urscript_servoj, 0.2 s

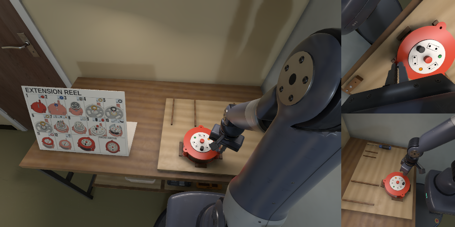R joints 5 20 122 1 37 -158, 337 -20 890, 0 1 -100, 45 89 1, 8. Torso joints 491. Base. Camera 16 159 1511, 62 5 -78, 7 -100 0
servoj([0.0809, 0.3511, 2.1374, 0.0123, 0.6533, -2.7646])
rq_move(237)
set_torso([0.491])
set_base([0.000, 0.000, 0.0000])

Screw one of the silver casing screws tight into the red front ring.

servoj([0.0792, 0.3619, 2.1390, 0.0118, 0.6410, -2.7278])
rq_move(255)
